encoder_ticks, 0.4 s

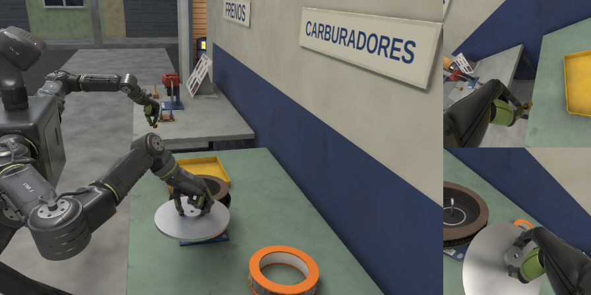R joints 86 63 -78 122 -120 80 -117, 474 -245 195, 0 0 -100, 100 -6 0, 40, tips 15 19 124, 24 74 125, 6 74 125, -10 43 56, -22 42 51. L joints 56 96 -53 114 62 -73 63, 406 512 189, 0 0 -100, -78 -63 0, 0, tips 15 -40 124, 16 -54 125, 7 -45 63, -10 -42 56, -22 -42 51. Torso joints 378. Base. Camera 357 -1095 747, 21 90 -39, 98 -22 1
3026,2764,1158,3437,680,2964,720,40,15,19,124,24,74,125,6,74,125,-10,43,56,-22,42,51,2687,3138,1444,3347,2753,1216,2763,0,15,-40,124,16,-54,125,7,-45,63,-10,-42,56,-22,-42,51,378,0,0,2048

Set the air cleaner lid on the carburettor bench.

2891,2786,1098,3432,524,2846,772,25,18,48,116,22,60,122,6,60,121,-10,44,55,-21,42,51,2687,3138,1444,3347,2752,1215,2763,0,16,-49,121,18,-45,122,7,-45,63,-11,-42,56,-22,-42,51,378,0,0,2048
